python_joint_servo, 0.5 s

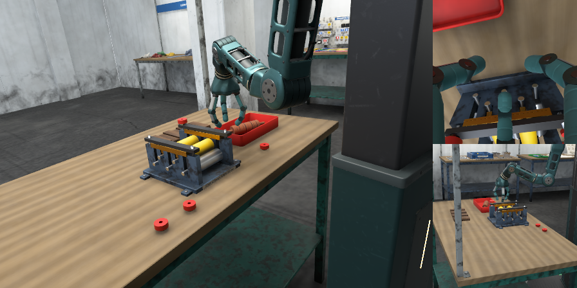R joints 8 4 110 -13 -77 -161, 453 -77 116, 0 1 -100, -88 48 0, 52, tips 0 -34 152, 30 17 153, -29 17 152. Torso joints 823. Base. Camera -323 510 411, 77 -53 -36, -59 -80 -9
arm.servo_j([0.142, 0.075, 1.924, -0.229, -1.336, -2.801])
arm.gripper.move(0.052)
arm.move_thumb(0.000, -0.034, 0.152)
arm.move_index(0.030, 0.017, 0.153)
arm.move_middle(-0.029, 0.017, 0.152)
torso.move(0.823)
base.move(0.000, 0.000, 0.000)

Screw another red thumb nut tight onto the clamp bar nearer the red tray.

arm.servo_j([0.397, -0.037, 1.810, -0.281, -1.126, -2.706])
